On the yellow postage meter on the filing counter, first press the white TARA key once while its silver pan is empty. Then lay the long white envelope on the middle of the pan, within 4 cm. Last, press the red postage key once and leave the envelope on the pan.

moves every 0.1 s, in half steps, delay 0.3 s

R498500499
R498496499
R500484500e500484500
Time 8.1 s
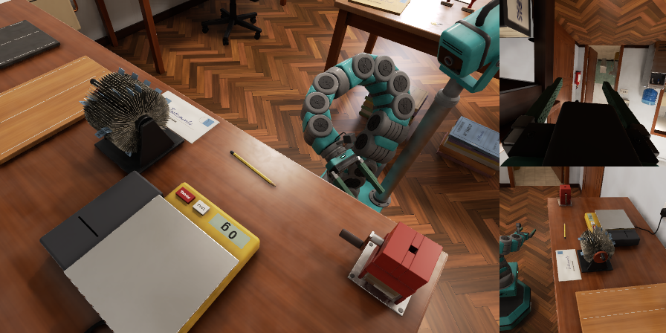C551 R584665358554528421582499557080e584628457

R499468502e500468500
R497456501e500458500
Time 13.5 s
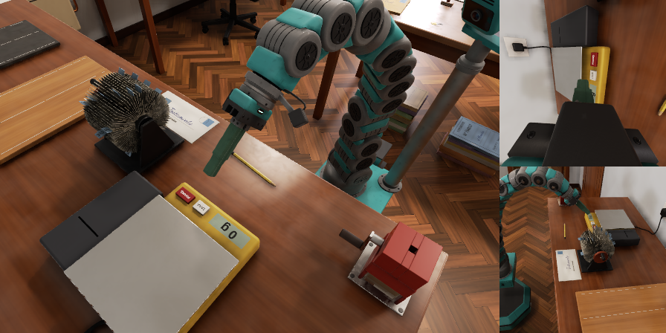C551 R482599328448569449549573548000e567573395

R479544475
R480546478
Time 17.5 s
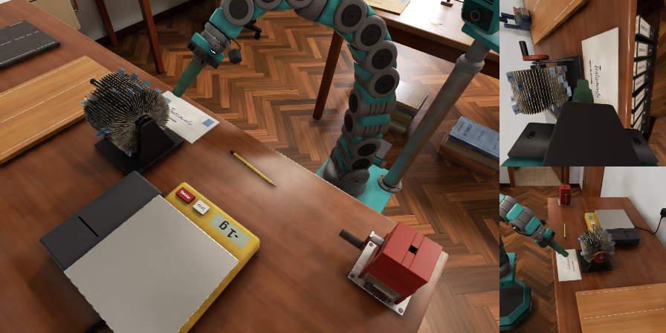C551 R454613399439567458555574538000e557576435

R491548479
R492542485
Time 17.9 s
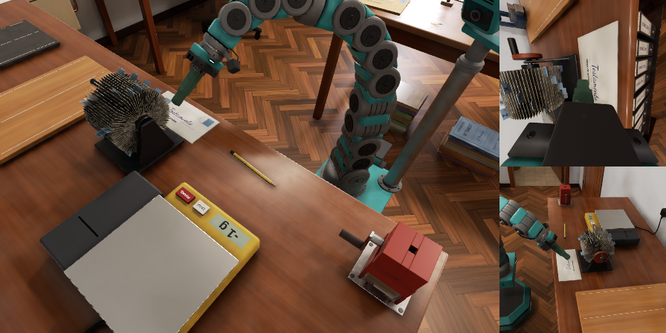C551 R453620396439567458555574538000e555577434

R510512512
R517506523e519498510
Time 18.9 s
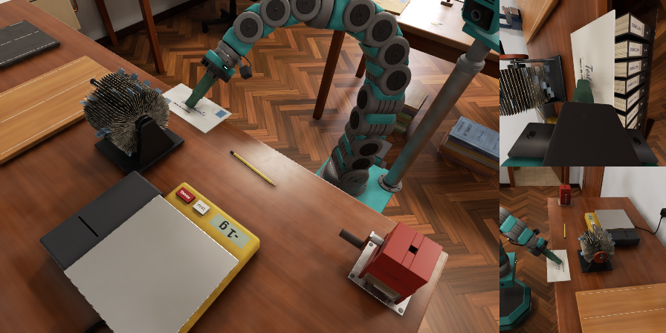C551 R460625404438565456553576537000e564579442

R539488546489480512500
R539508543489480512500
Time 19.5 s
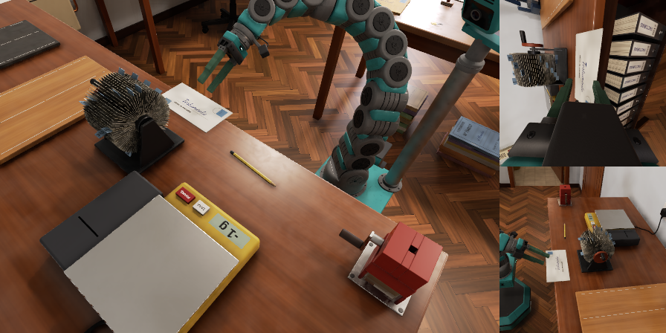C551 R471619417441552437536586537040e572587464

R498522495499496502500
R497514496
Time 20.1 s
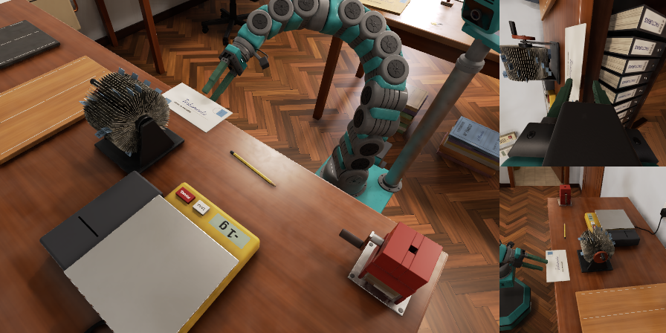C551 R471628417444547432530588537040e571597473

hold
R498500499
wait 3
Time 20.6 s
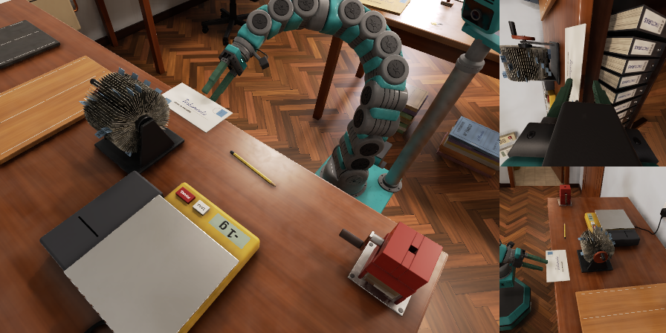C551 R471628418444547432530588537040e571597473

R488500485
R477500470
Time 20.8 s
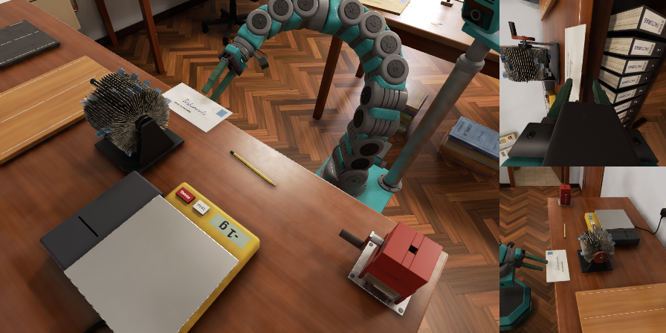C551 R471628418444547432530588537040e571597473

R473502465
R476498469500502500500
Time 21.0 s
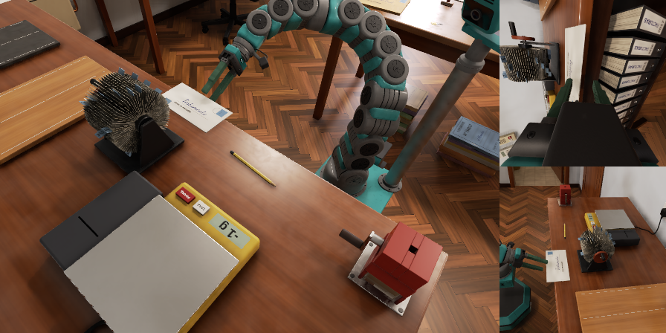C551 R470628416444547432530588536040e569596472

R484484478
R495470488499500502460
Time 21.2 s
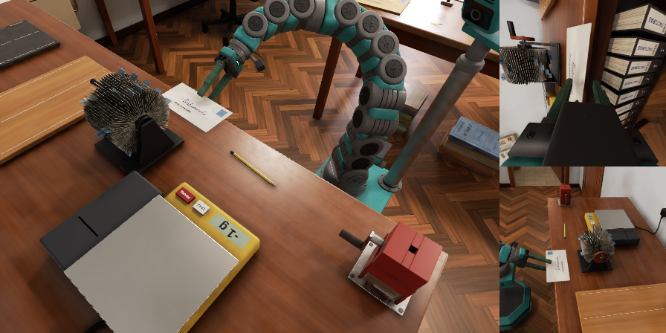C551 R467628413444548432530588537040e566596470

R498460495
R498460495
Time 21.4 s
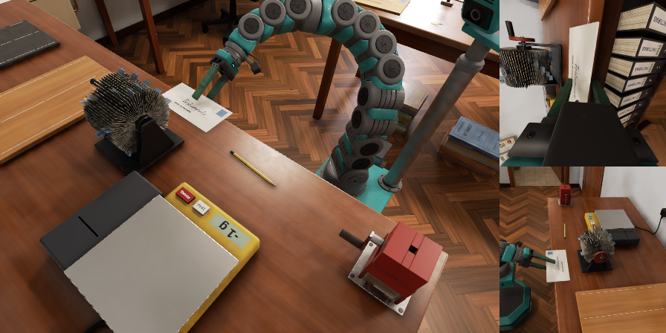C551 R465627410444548432531588536040e564594468

R497468496
R496478498
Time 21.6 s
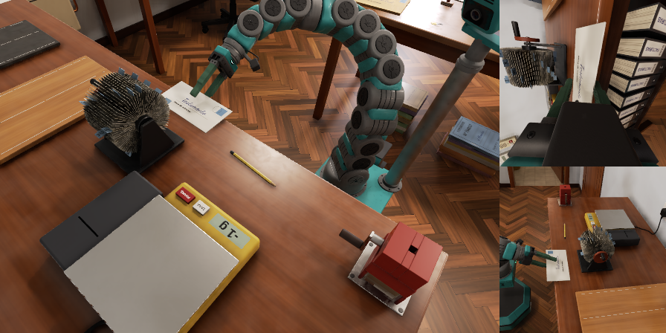C551 R465624410444547432530588536039e564594467

R499488497
hold
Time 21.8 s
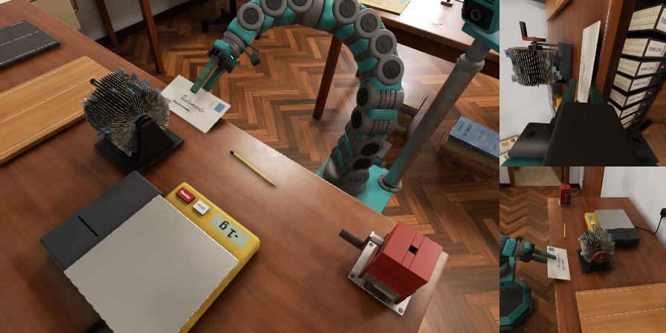C551 R464619410444547432530588536016e564591466

hold
hold
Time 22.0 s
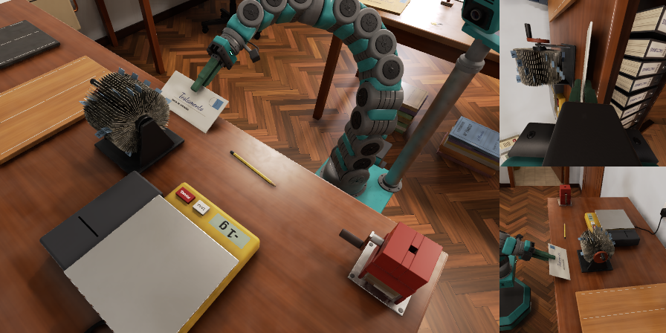C551 R464618410444547432530588536003e564590465

R512480481500502500500
R526458464500504500500
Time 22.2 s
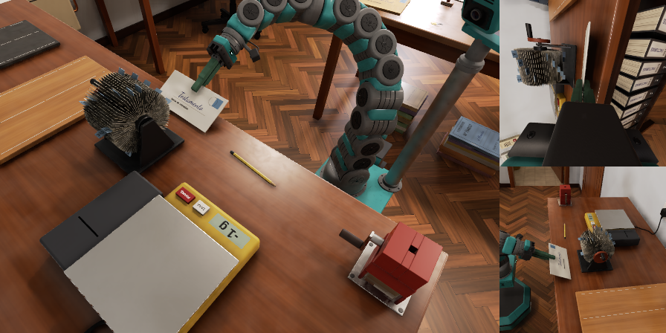C551 R464617409444547432530588536002e564590465

R542444450500504500500
R552440439500506500500
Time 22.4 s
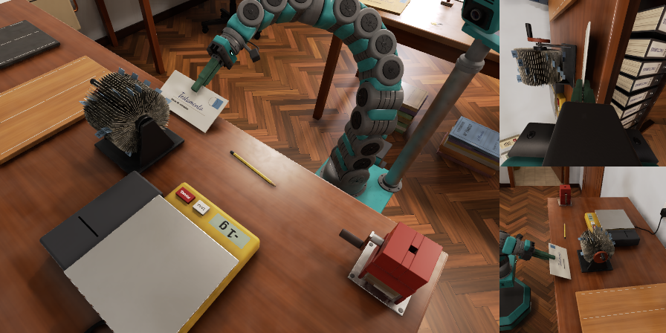C551 R464617409444547432530588536002e564590465

R560446432500506500500
R564452430499506502500
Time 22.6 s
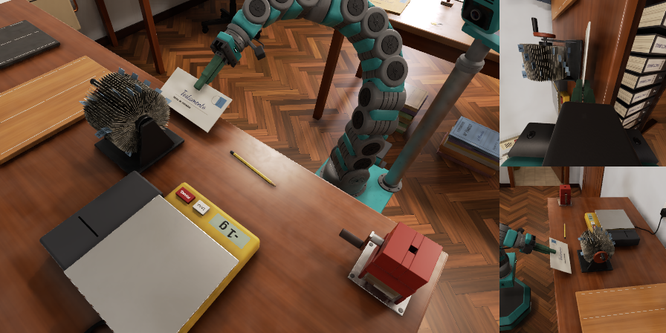C551 R468612404442547433531588536002e567587462

R568460430497506501500
R570472426498504499500
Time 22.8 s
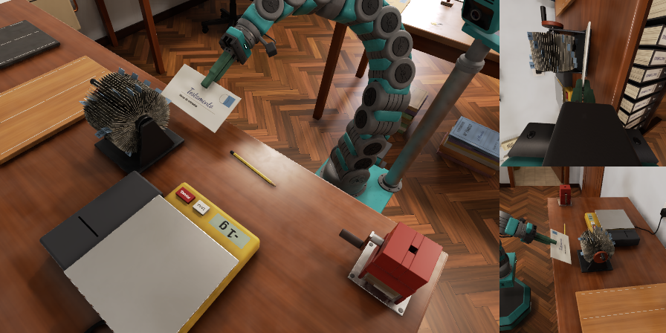C551 R474605397441548435532588535002e573582456

R563476418500504500500
R549478411500502500500e539486444
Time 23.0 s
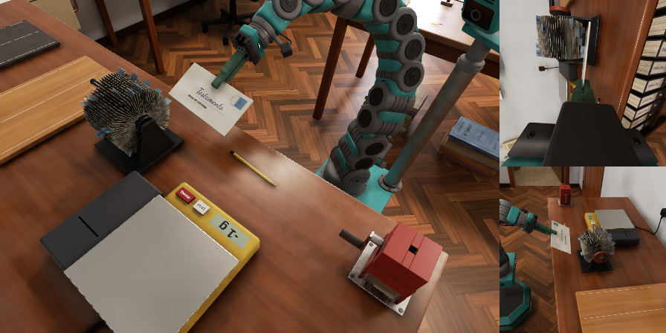C551 R484599387438547437533588534002e585577447

R525486400e505490451
R506490395e484490444
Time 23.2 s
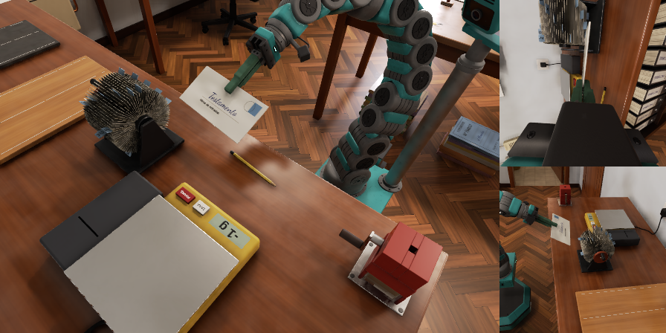C551 R490597381437547438533588533002e589576444

R488494394498496499500
R474496394497494501500
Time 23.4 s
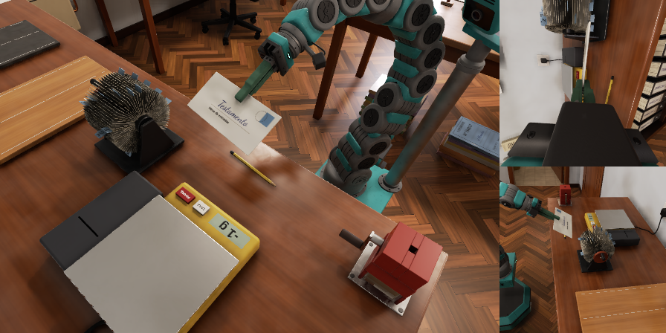C551 R495595371436548439534588533002e594575437

R462500396497494501500
R456500398497494501500
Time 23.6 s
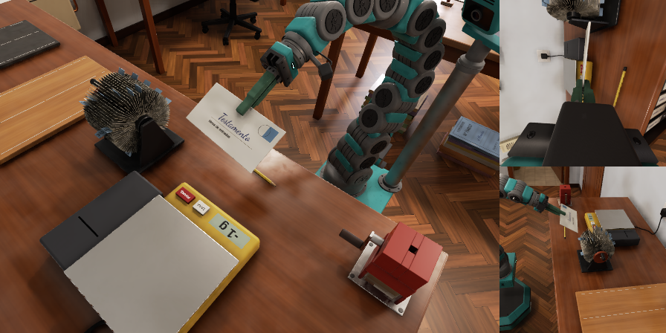C551 R494594356437548439534588534002e591573426

R451502400497492501500
R449504403496492503500
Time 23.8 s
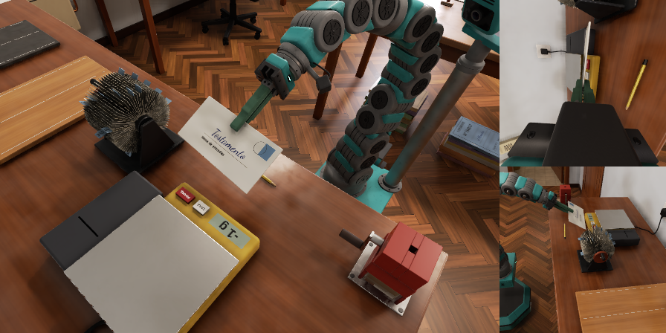C551 R492594347438548438534588534002e588572422

R448502405496494503500
R448504405498494504500
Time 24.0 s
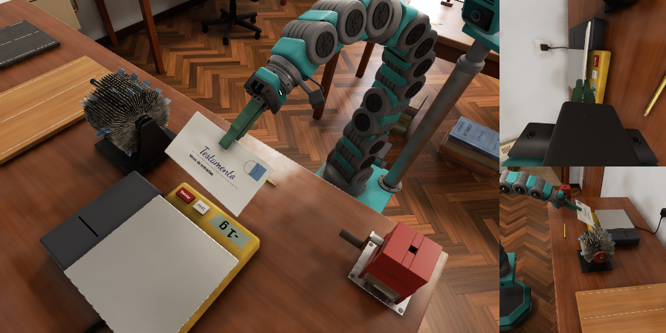C551 R486595333440549436534587535002e578572410

R448506405498494504500
R449514412497494501500
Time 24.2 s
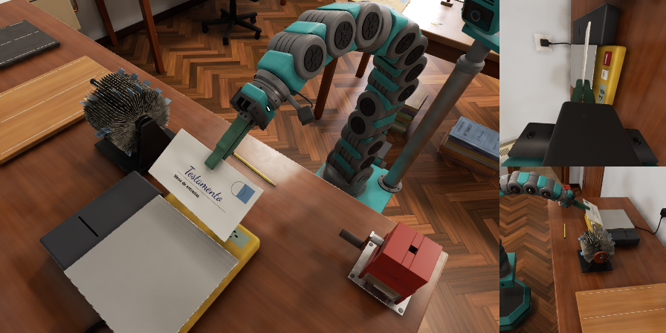C551 R480595323442549435533587536002e570573402

R454520424496494503500
R458528437496496503500
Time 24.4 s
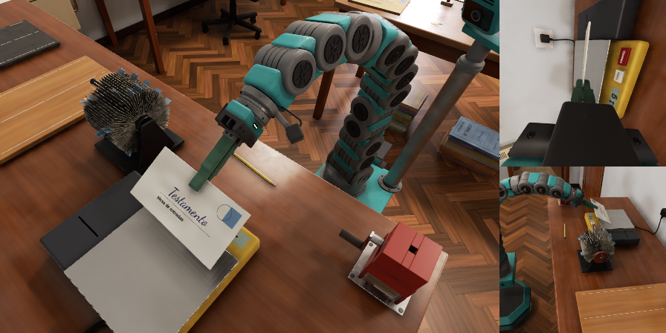C551 R475596312443549434532587537002e563575394

R469528456
R478526477497498501516
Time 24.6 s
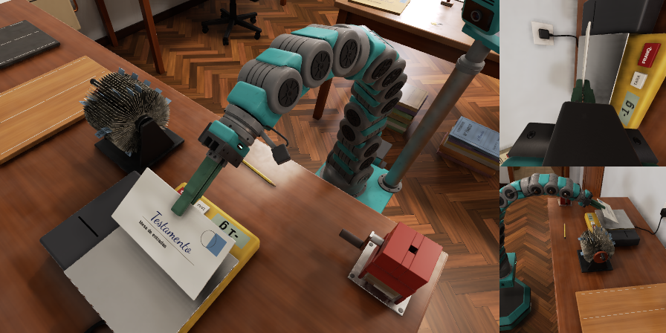C551 R471598305444549433531587537002e559577390

R488514493
R496504500
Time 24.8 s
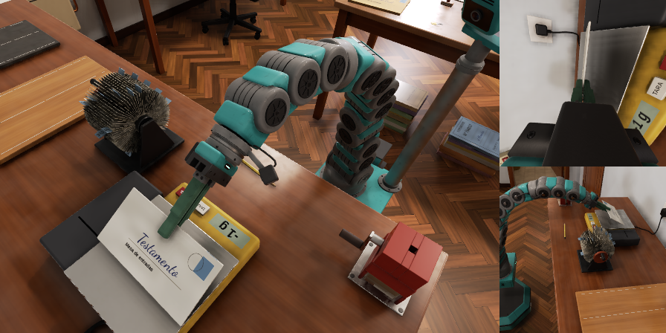C551 R467601298444548432530588537002e553580385

hold
hold
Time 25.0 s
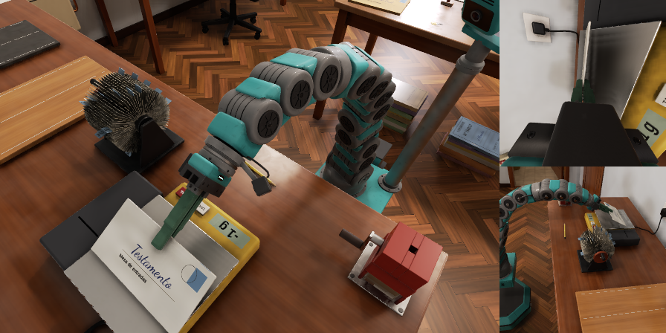C551 R465604296445547431530588537002e551582383

hold
R501500503503500499500
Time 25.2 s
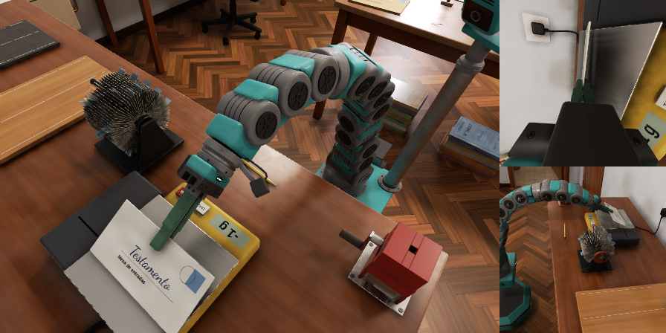C551 R465604296445547431530588537011e550582382

R505508507508500493500
R509516514516500486500
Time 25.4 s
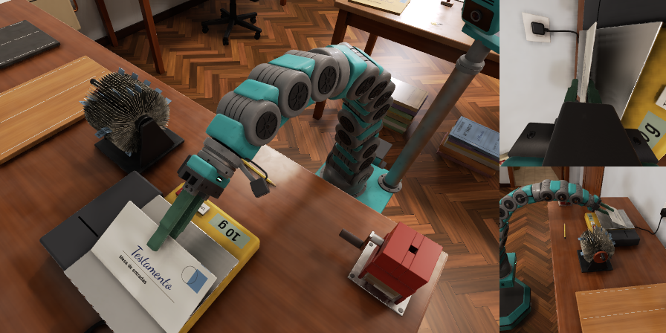C551 R465604296445547431530588537018e550582382

R510520516520500483500
R511516517520500483500
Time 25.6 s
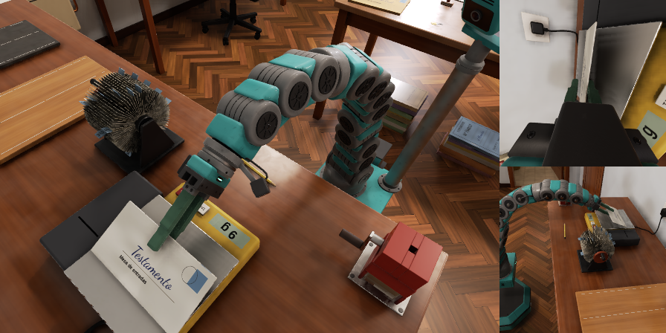C551 R465604296445549432531587538018e550582382

R514510521516500486500
R516500526512500490500
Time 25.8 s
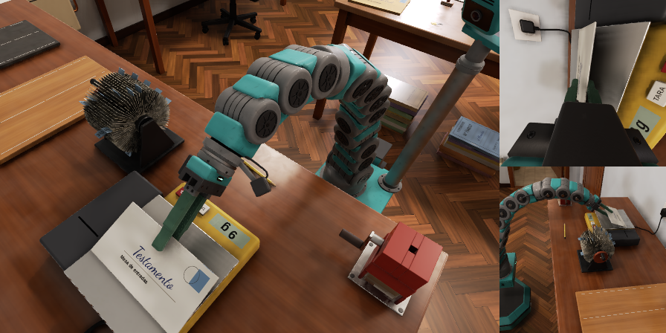C551 R467607298449559437537581546018e547582380

R514490539505504494500
R513480552502506496482
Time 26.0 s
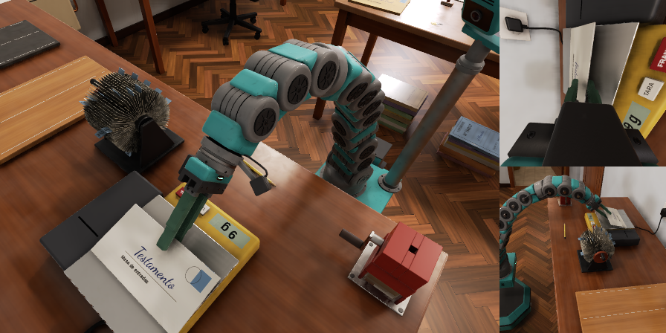C551 R468608299452564440540577550018e546582379

R508480567501508498500
R500486577500510500500
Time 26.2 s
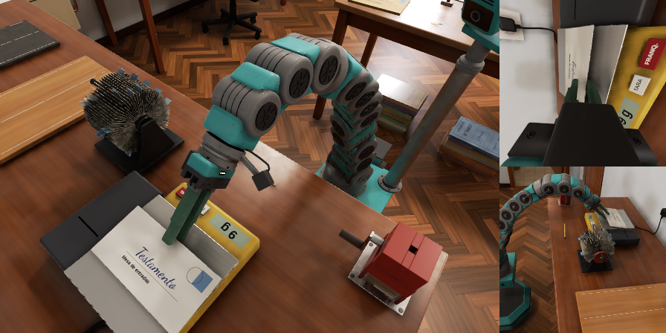C551 R469608302453568443543574552018e545582379

R495496574500510500500
R493502562503508499500
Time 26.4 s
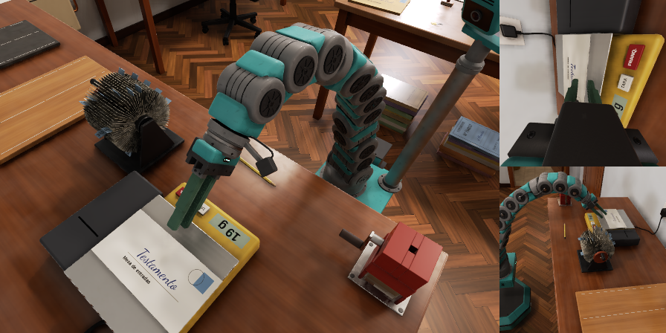C551 R471606311452568445545573551018e549579385

R493504548503506499500
R493502539
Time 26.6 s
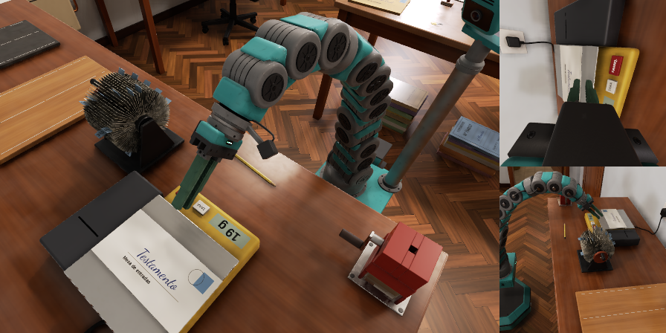C551 R470606317450568446547574549006e551577388

R494500529500504500500
R498498517
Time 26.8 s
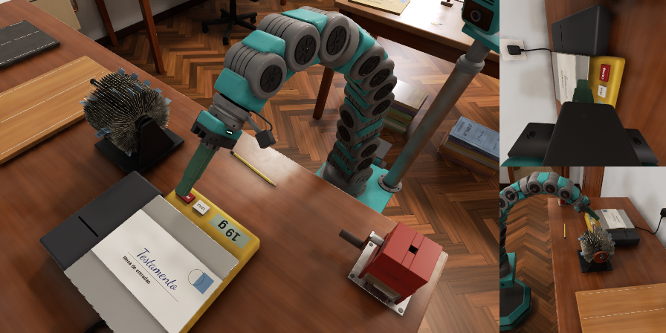C551 R469606323449568448548573548000e553576392

R500498509
hold
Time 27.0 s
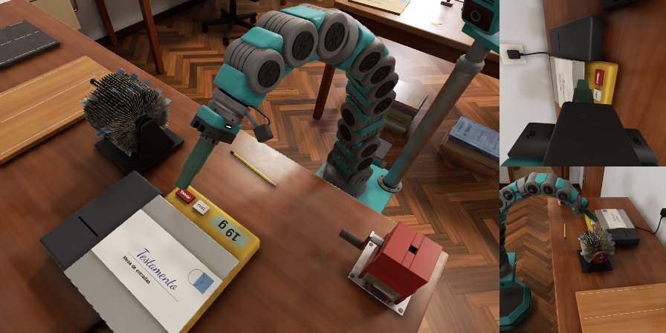C551 R469606327448568448549573548000e554576394

hold
hold
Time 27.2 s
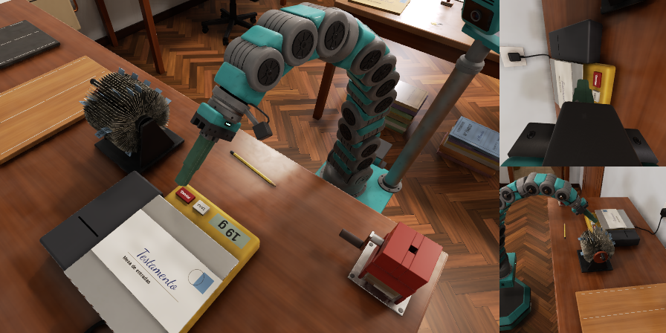C551 R468606328448568449549573547000e555575395

hold
hold
R503498504
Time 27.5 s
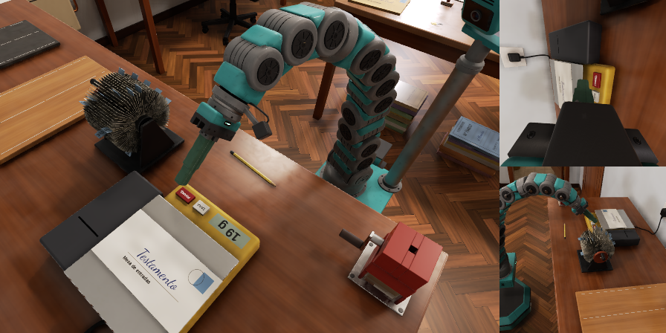C551 R468606328448568449549573547000e555575395

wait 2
R501498503
hold
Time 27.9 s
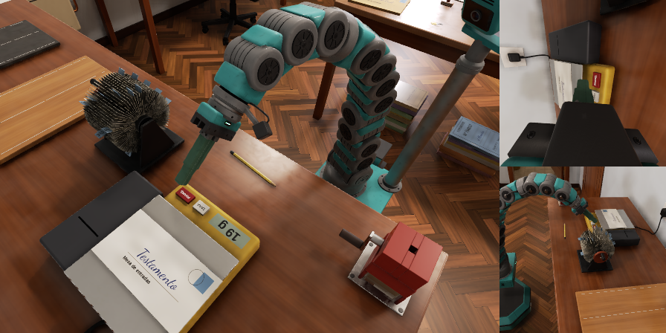C551 R469606328448568449549573547000e555575395

R499500502
R497514501
R495528497
R496534498
R498530499
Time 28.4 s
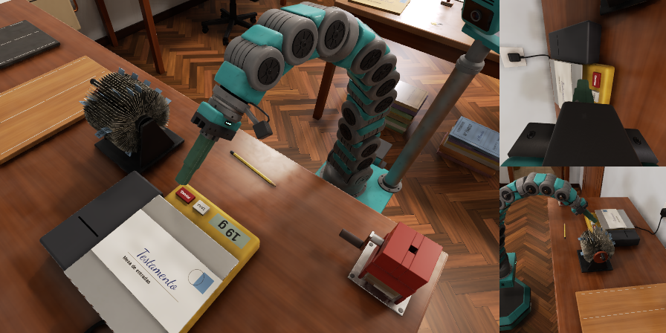C551 R469607328448568449549573547000e555575395

R500518500
R501514503
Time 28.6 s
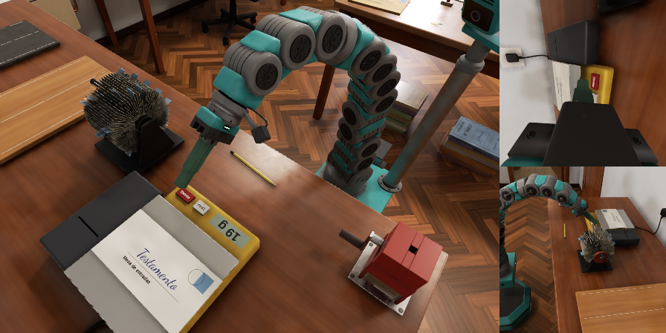C551 R468610328448568449549573547000e555576395

R503508504
hold
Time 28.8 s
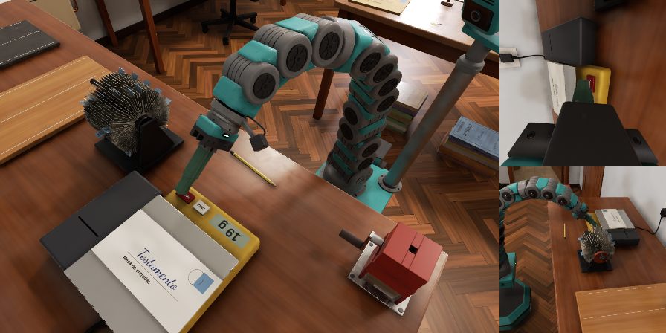C551 R467614327448568449549573547000e555577395

hold
R506476510
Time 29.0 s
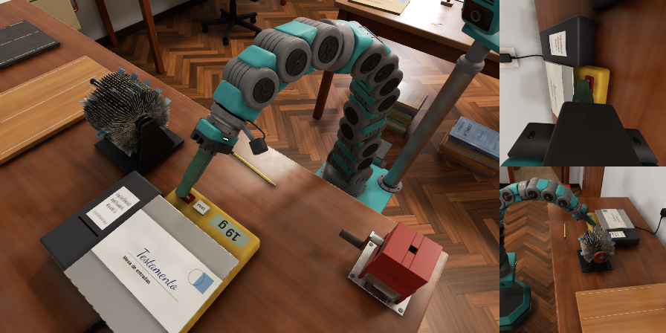C551 R467615327448568449549573547000e555577395

R513448518500500500540
R524432531496500503540
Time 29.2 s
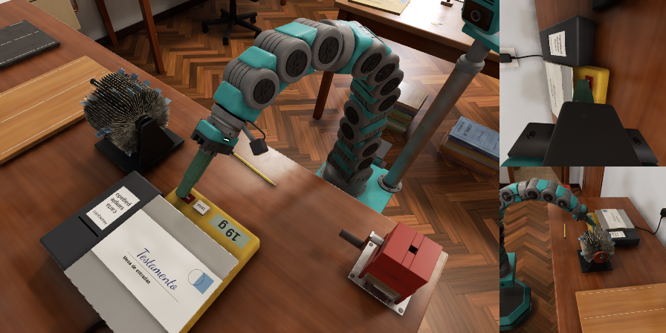C551 R467615327447568448549574547000e556577395

R532432542493500505540
R538442545492500507540
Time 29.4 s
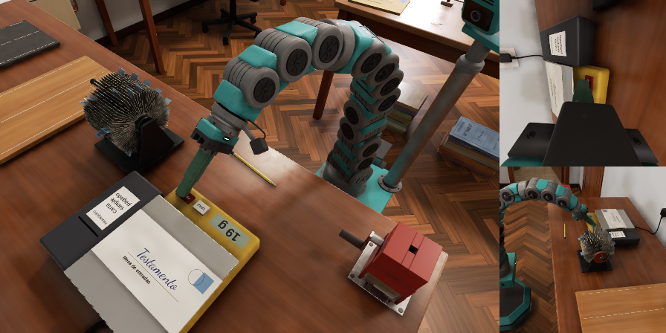C551 R468612328448568449549573547000e556576396

R535458541492500507540
R527468535493500505540
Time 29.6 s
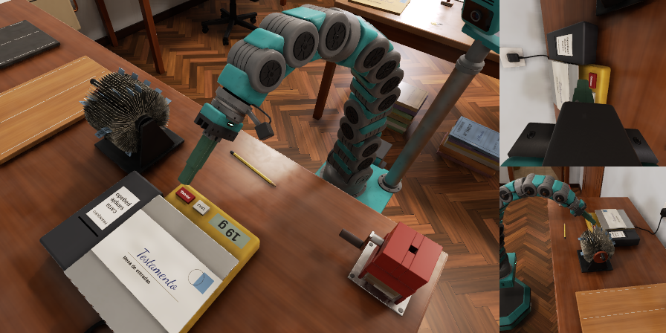C551 R471604332446566447548575546002e561573401

R521476529496500503540
R513484518499500502540
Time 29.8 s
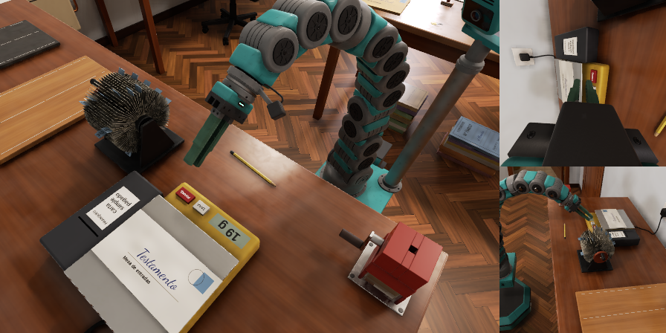C551 R474600336445563446546577544016e563572403

R508488511499500502537
R503494506
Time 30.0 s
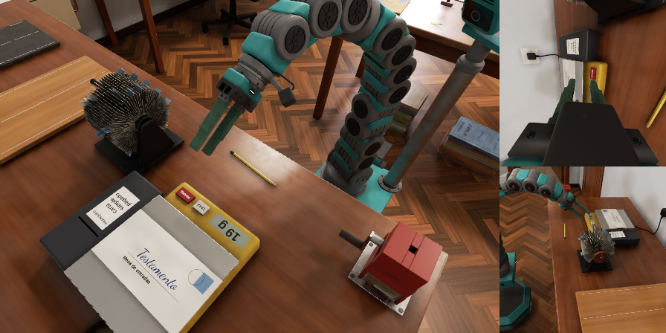C551 R478596340444560444544580541034e568571408

hold
hold
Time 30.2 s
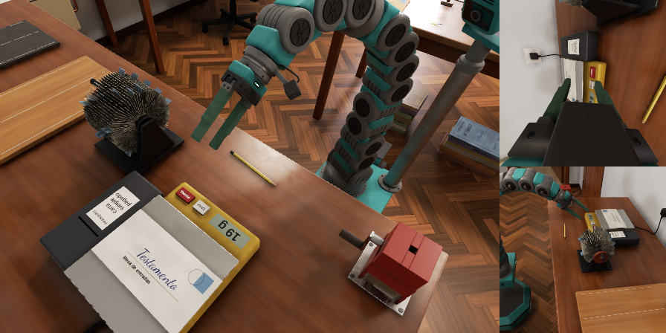C551 R479594342443560443543580541052e570571410

hold
hold
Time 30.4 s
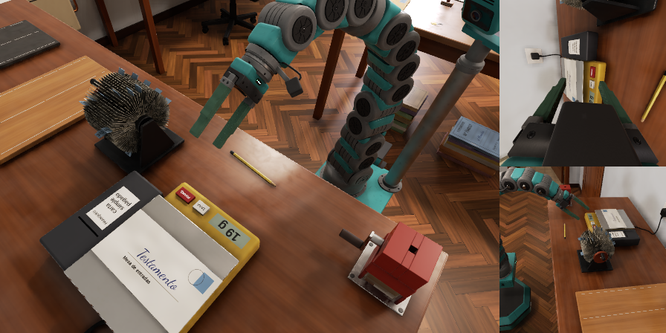C551 R480594343443559443543580541074e571571411

hold
hold
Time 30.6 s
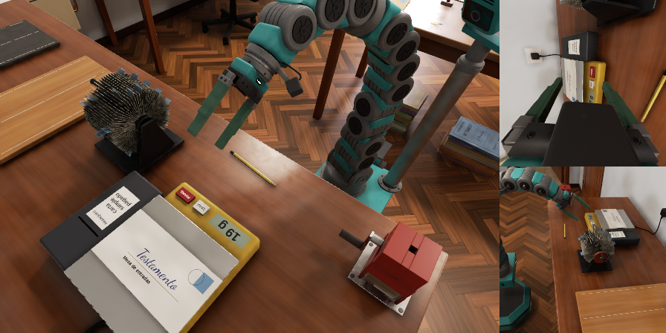C551 R480594343443559443543580541080e571571411

hold
hold
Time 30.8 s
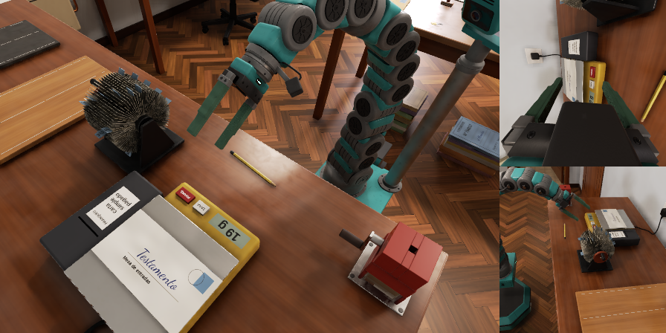C551 R480594343443559443543580541080e571571410

hold
hold
